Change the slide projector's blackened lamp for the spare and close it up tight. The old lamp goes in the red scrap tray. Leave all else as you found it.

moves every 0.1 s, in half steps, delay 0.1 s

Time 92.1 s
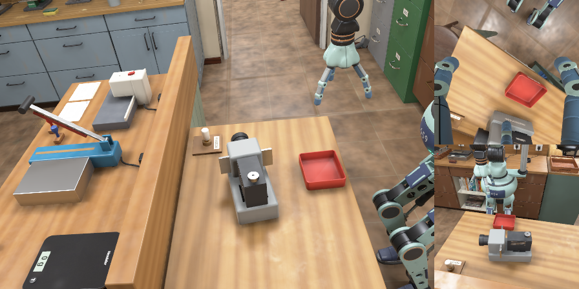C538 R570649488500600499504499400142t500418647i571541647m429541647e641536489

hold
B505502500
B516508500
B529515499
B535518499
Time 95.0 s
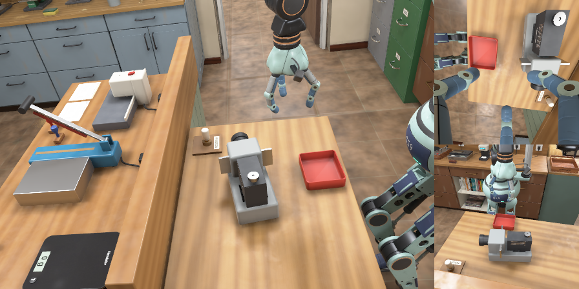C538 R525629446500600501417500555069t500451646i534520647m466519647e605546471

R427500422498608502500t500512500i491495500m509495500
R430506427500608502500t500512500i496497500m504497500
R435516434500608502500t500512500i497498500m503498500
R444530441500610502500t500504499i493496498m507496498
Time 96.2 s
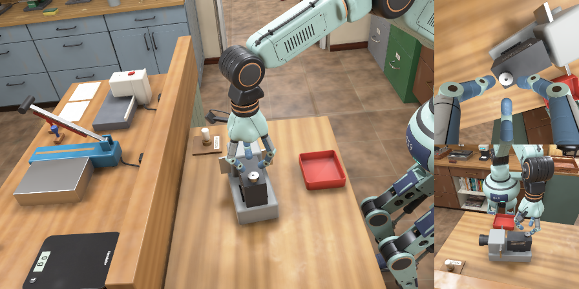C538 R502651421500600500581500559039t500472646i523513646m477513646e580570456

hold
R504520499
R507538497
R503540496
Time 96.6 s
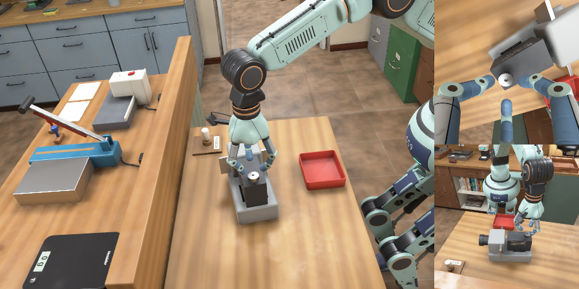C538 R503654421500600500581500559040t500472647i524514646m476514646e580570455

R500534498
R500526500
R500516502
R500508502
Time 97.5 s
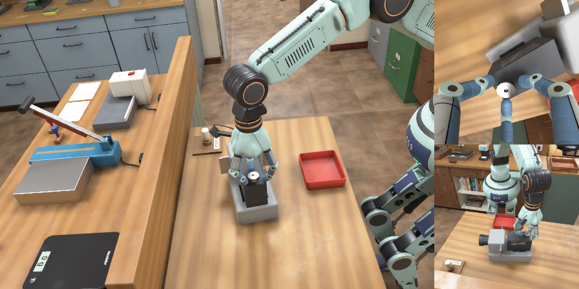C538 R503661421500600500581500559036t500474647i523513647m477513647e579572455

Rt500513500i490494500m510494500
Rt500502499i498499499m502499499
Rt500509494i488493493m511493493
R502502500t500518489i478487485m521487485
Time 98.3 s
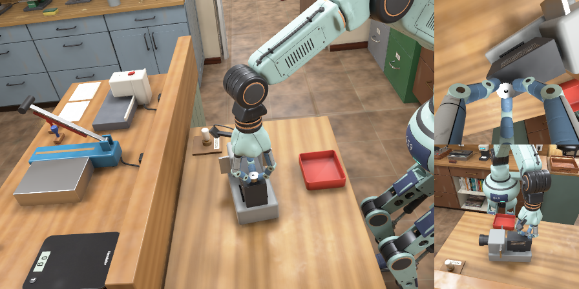C538 R503661421500600500580500561020t500481646i515509645m485509645e579572455

R500504500500412498500
R500502500500402498500t500517492i481487488m518488489
R502502500500402500500t500519490i479486485m520487486
R502502498500402500500t500521488i476484483m523485484
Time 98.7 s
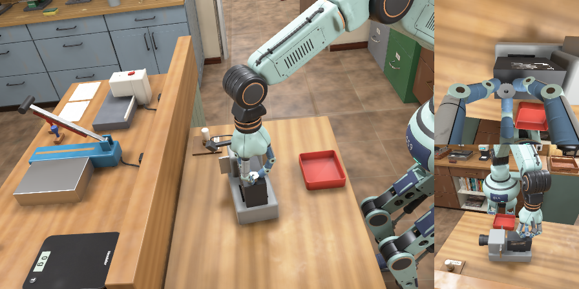C538 R503661421500600500518500598020t500482646i515509645m486509645e578572455

R502502498500402498500
R500500498500400498500m521485485
R502500500500402500500
R502500500500404500500
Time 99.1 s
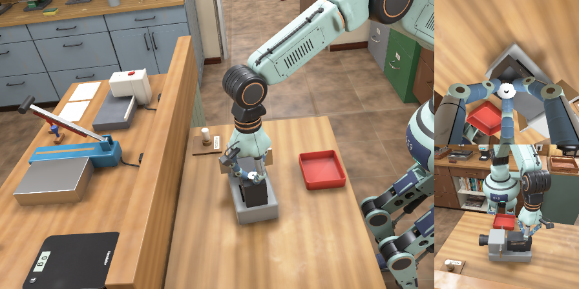C538 R503661421500600500455500590019t500482645i515509645m486510645e578573455

R502498500502404500500
R502498498502402498500
R502498500500402498500
R502496500500400498500
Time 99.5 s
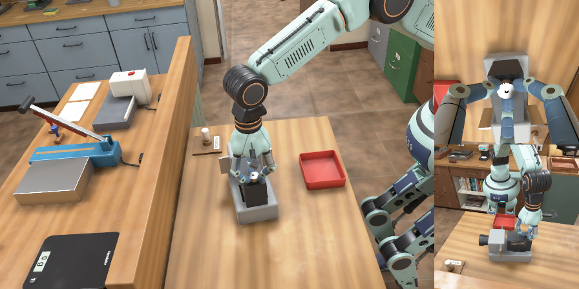C538 R503661421500600500404500529019t500482645i515510645m486510645e578573455

R502496500500422500500
R502498500500462500500
hold
Rt500520489i477483483m521483484
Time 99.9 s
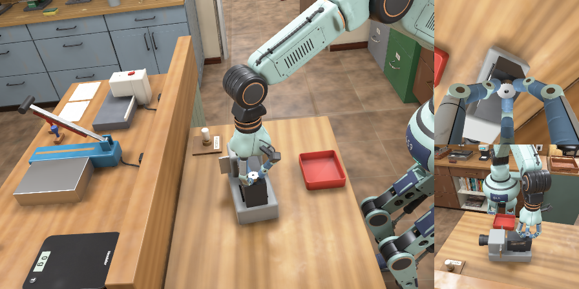C538 R503661421500600500400500494019t500482645i515509645m486510645e578573455

hold
Rt500511495i488491493m511491493
R502498500500504500500t500501500i499500500m501500500
R502498500500510500500t500498500i502501500m498501500
R502498500500518500500t500496500i503502500m497502500
R502498500500542500500
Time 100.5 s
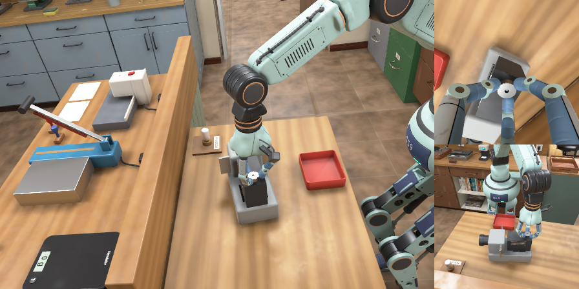C538 R503661421500600500400500498024t500481646i517511646m484512646e578573455

R500500500500576500500
R500500500500600500500
R500500500500610500500i501500500m499500500
R500500500500610502500t500498501i502501501m497500501
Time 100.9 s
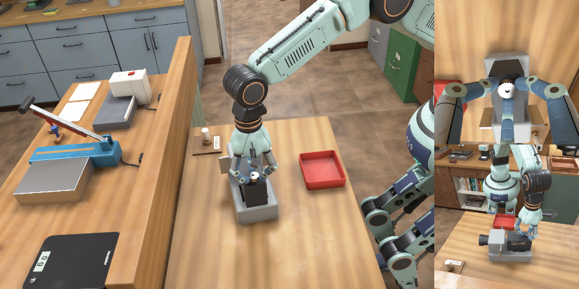C538 R503661421500600500416500555028t500478646i519512646m482512645e578573455

R500500500500608502500
R500500500500610500500i502501501
R500500500500610500500t500498500m498500500
R500500500500610500500m499500500
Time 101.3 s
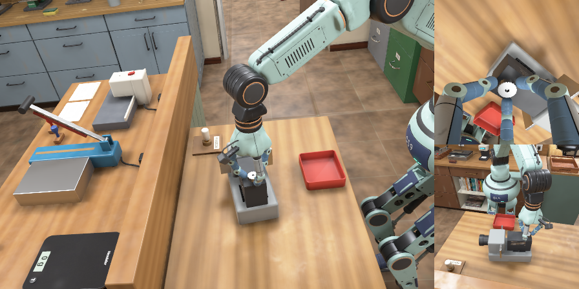C538 R503661421500600500483500599032t500476647i521513647m480512646e578573455

R500500500500608502500i501500500
R500500500500608502500m499500501
R500500500500610500500
R500500500500586500500
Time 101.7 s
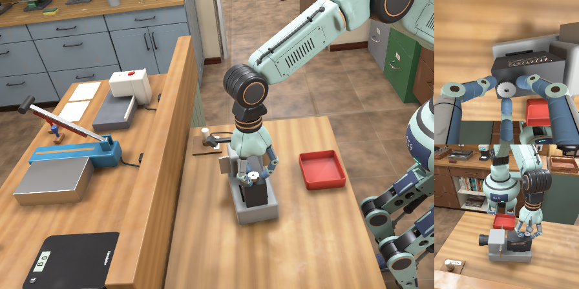C538 R503661421500600500568500573035t500475646i522513647m478512647e578573455

R500500500500542500500
hold
hold
hold
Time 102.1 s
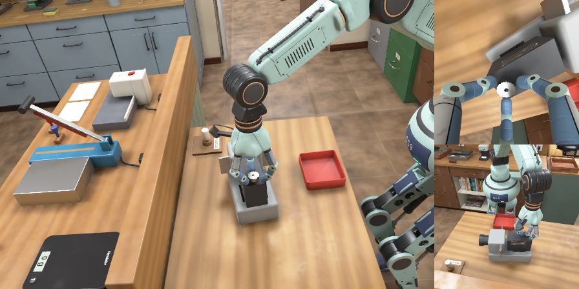C538 R503661421500600500581500559035t500475646i522513647m478512647e578573455

Rt500511500i490494500m511494500
hold
Rt500511500i490494500m508496499
Rt500502497i496497496m505497496
Rt500508494i488493491m512493491
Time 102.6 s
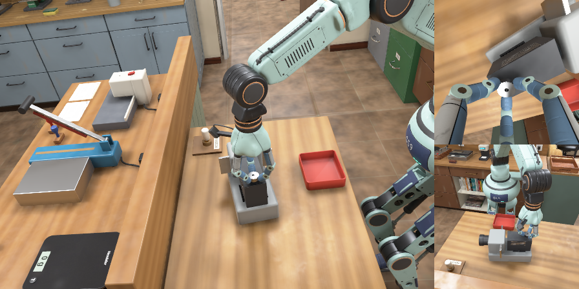C538 R503661421500600500580500559022t500481648i516510648m484509648e578573455

Rt500514491i482489487m519489487
R500498500500476500500
R500498500500432500500
R500498500500400500500
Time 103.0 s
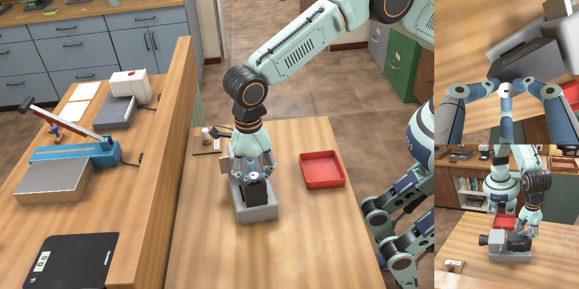C538 R503661421500600500576500565020t500481646i515509646m485508646e578573455

R500498500500388500500
R500498500500388500500
R500496500500388500500
R500496500500388500500
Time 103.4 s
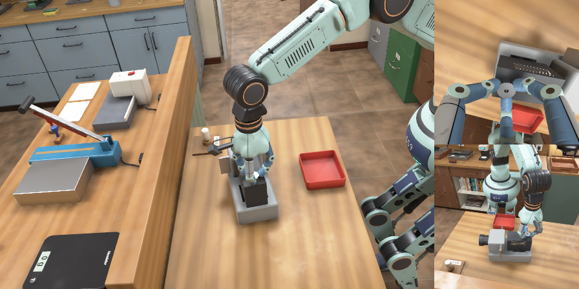C538 R503661421500600500498500600020t500481645i515510646m485508646e579572455

R500498498500388498500
R500498498500388498500
R502498498500388500500i484488490
R502498498500390500500
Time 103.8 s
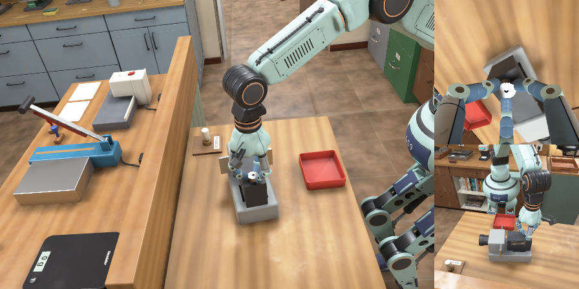C538 R503661421500600500431500573020t500482645i515510646m484509646e578573455

R502498498500388498500
R502498498500388498500
R502498498500388500500
R502496498500386500500
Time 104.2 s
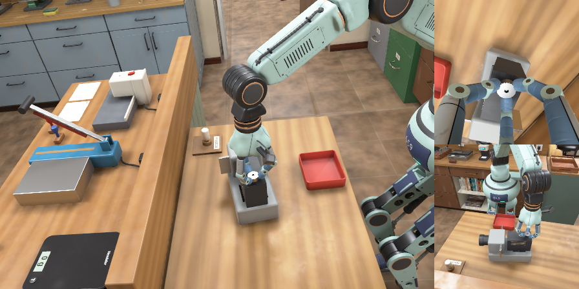C538 R502661421500600500400500499020t500482645i515510646m484509646e578573455

R504498501502386498500i485487490
R504498501502386498500
R504498501500388498500
R504498501500388500500
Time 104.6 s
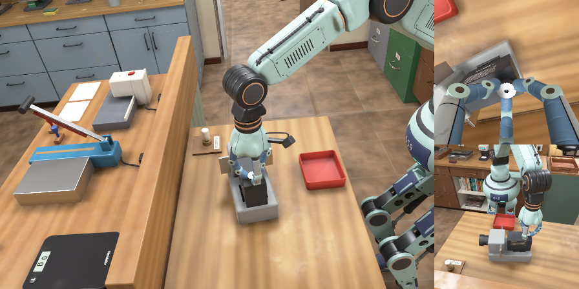C538 R502661421500600500434500425020t500482645i515510646m484509646e578573455

R504498501500388500500
R504496501502388498500
R502498502502388498500
R502498502500390500500
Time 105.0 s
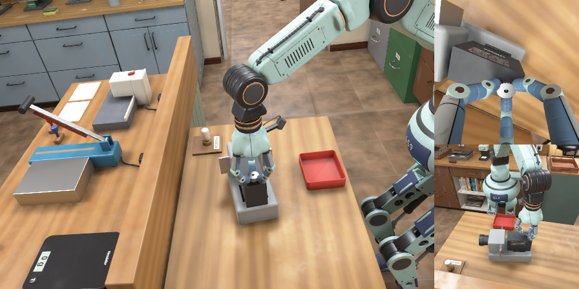C538 R503661420500600500512500401020t500482645i515509646m484509646e578573455

R502496502500390500500
R502498502500390498500
R502498502502390498500
R502498502502390500500
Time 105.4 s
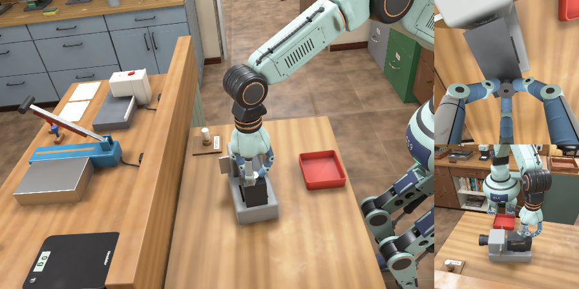C538 R503661421501600500587499451020t500481645i515509646m484509646e578573455

R502498502500390500500
R500498502500412500500
R500498502500458500500
Ri485487490m517490490
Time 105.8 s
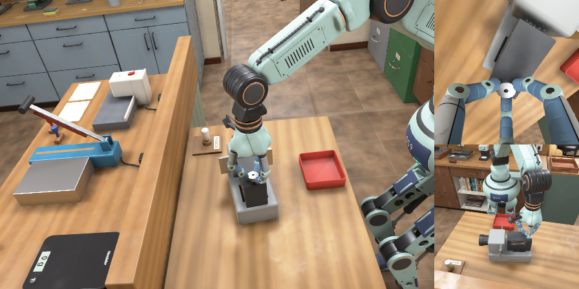C538 R503661421500600500599500514020t500481645i515509646m484508646e578573455

hold
hold
R500498502500502500500t500507497i492493496m509495496
R500498502500506500500t500501500i499500500m501500500
R498498502500512500500t500498500i502501500m498501500
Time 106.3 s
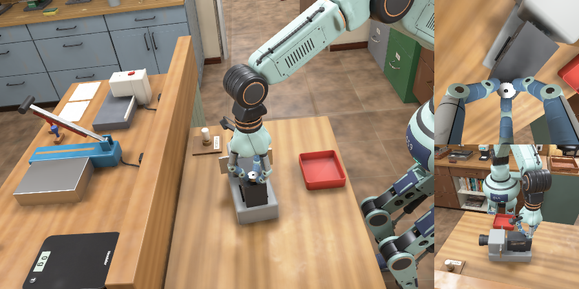C538 R503661421500600500599500517022t500480646i516509646m484509646e579572455

R498498502500526500500t500496500i504502500m497502500
R500500500500562500500m498501499
R500500500500598500500t500498500
R500500500500614500500i502501500m498501500
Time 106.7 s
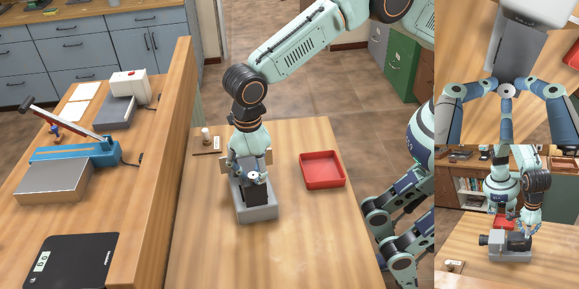C538 R503661421500600500599500484029t500477646i519511646m481511646e578573455

R500500500500618502500t500499500i502501500
R500500500500620502500m498502500
R502500500500620500500t500498501i502501501
R500500500500620500500
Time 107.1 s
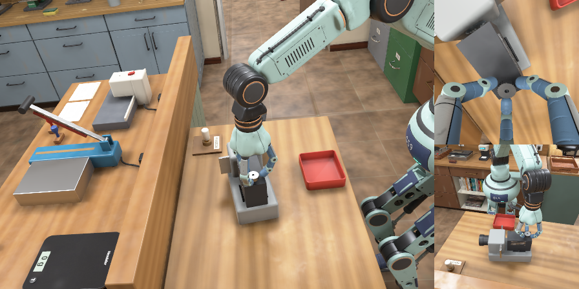C538 R503661421500600500540500409033t500476646i521512646m479512646e579572455

R500500500500616500500
R500500500498618500500m499500501
R500500500500620502500
R500500500500618502500
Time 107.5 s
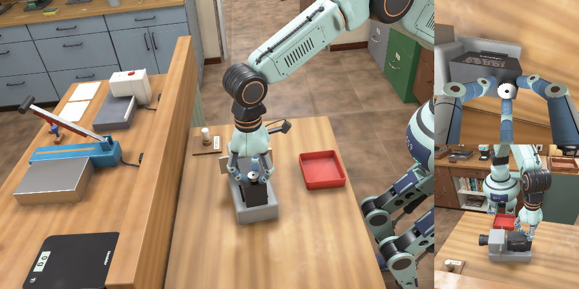C538 R503661421500600500465500406035t500475647i522513647m478513646e578573455

R500500500500616500500
R500500500498616500500
R500500500500618500500
R500500500500618500500
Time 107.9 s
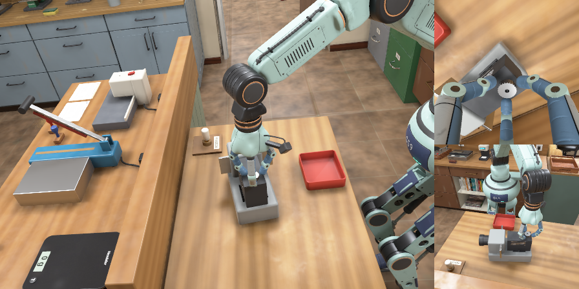C538 R503661421500600500406500467035t500475647i522513647m478513647e578573455

R500500500500618502500
R500500500500620502500
R500500500500618502500
R500500500500618500500
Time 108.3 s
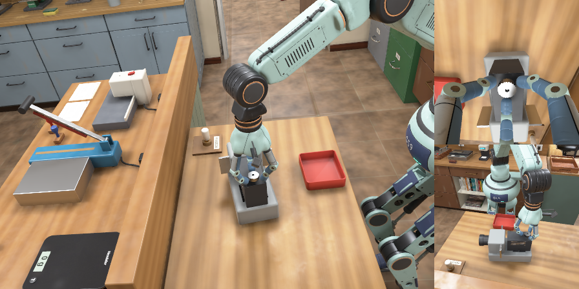C538 R503661421500600500421500561035t500475647i522513647m478513647e578573455

R500500500498616500500
R500500500500618502500
R500500500500618502500
R500500500500620502500
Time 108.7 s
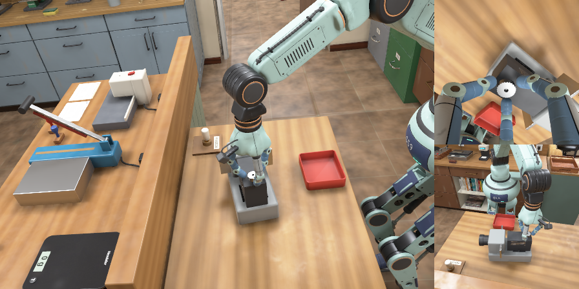C538 R503661421500600500485500599035t500475647i522513647m478513647e578573455

R500500500500620500500
R500500500500616500500
R500500500500610500500
R500500500500570502500
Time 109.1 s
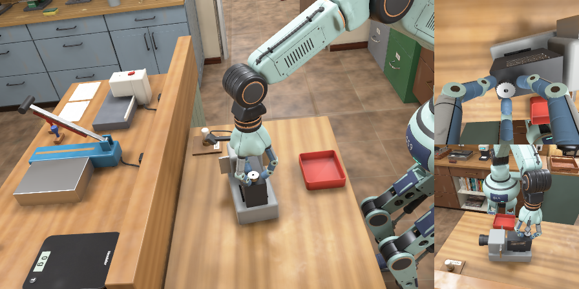C538 R503661421500600500573500568035t500475647i522513647m478513647e578573455

R500500500500526500500
R500500500500504500500
hold
hold
Rt500506500i494497500m506497500
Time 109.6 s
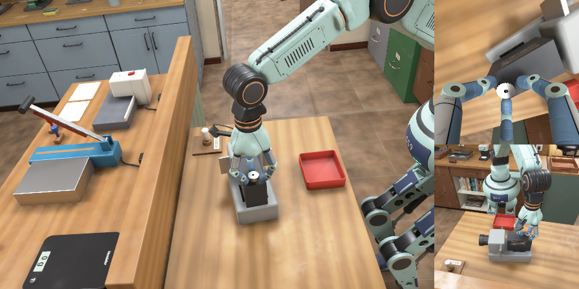C538 R503661421500600500581500559035t500475647i522513647m478513647e578573455

Rt500512500i489494500m511494500
Rt500510500i491495500m509495500
Rt500504498i495497497m505497497
Rt500509494i489493492m512493492
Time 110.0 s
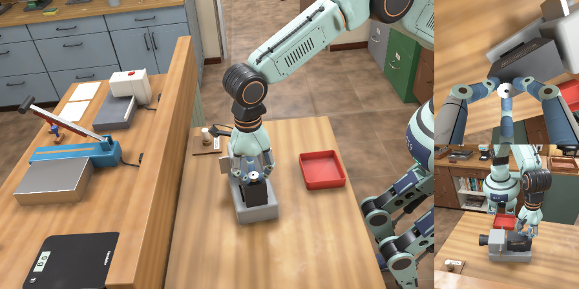C538 R503661421500600500581500559022t500480648i516509648m483510648e578572455

Rt500515491i482489487m519489487
R500498500500492500500
R502498500500454500500
R502498500500412500500i483491490
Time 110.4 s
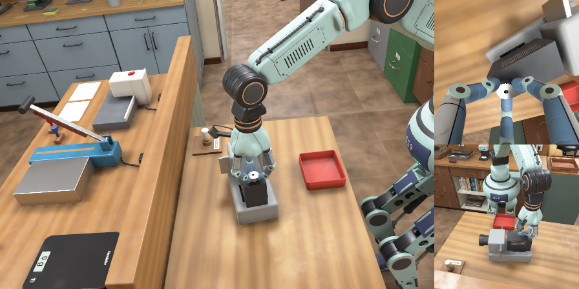C538 R503661421500600500577500564020t500481646i515508646m484509646e578573455

R502498500500392498500
R500496500500390498500
R502498500500388500500
R502498500500386500500
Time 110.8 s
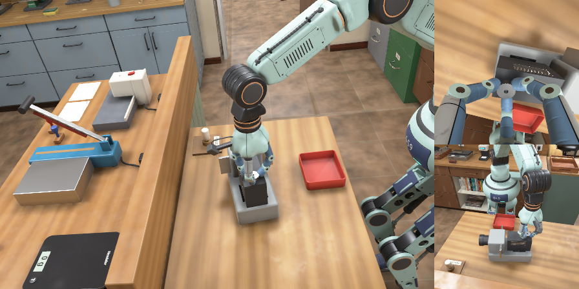C538 R502661421500600500509500600020t500481646i515508646m485509646e578573455

R502496500500388500500
R502498500500388498500i482492490m517488490
R502498500500388500500
R502498500500386500500
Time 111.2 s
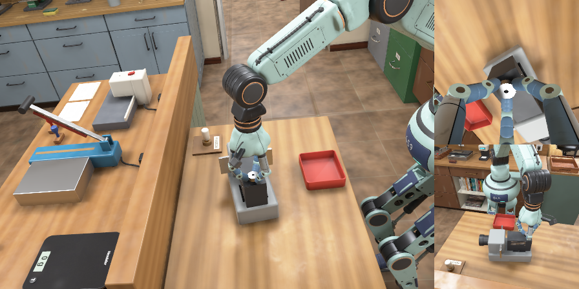C538 R502661421500600500424500565020t500481646i515508646m484509646e578573455

R502496502502388500500
R502498502502388498500
R502498502500388498500
R502498502500388500500
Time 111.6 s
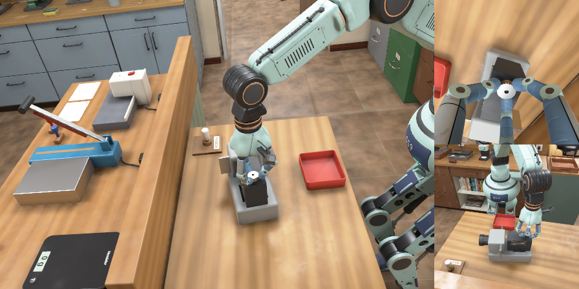C538 R503661421500600500401500487020t500482646i515509646m484509646e578573455

R502498502500390500500
R500498502502388500500
R500498502502388498500m518488488
R500496502500390498500
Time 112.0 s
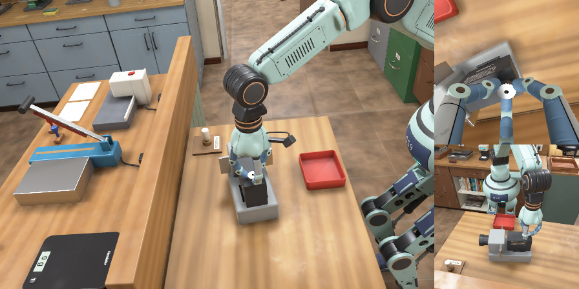C538 R503661421500600500434500425020t500482646i515509646m484509646e579572455

R500498502500388500500
R500498502500388500500
R500496502500390500500
R500498500500390500500
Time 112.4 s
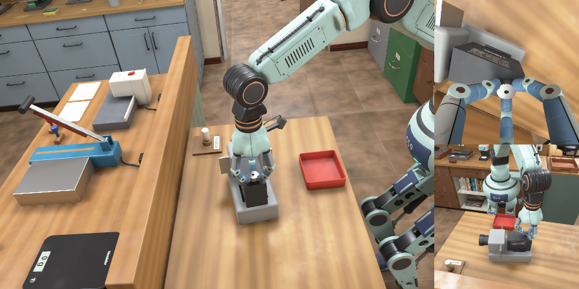C538 R503661421500600500511500401020t500482646i515509646m484509646e578572455

R500498500502388500500
R500496500502388500500
R500496500500388500500
R500498500500390500500
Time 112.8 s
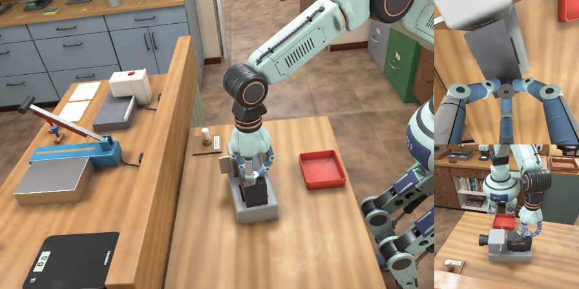C538 R503661421500600500587500450020t500482646i515509646m484509646e579572455

R500498500500388500500
R500498500500394498500
R500498500500436500500
R500498500500476500500
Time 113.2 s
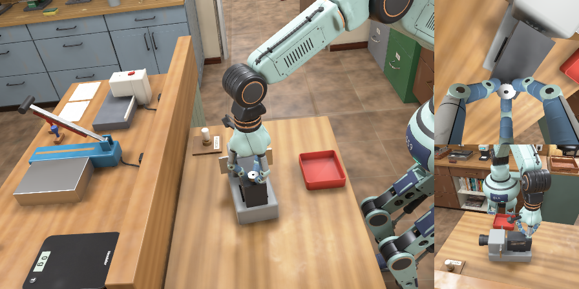C538 R503661421500600500599500517020t500482646i515509646m484509646e578573455

hold
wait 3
R502496498
hold
hold
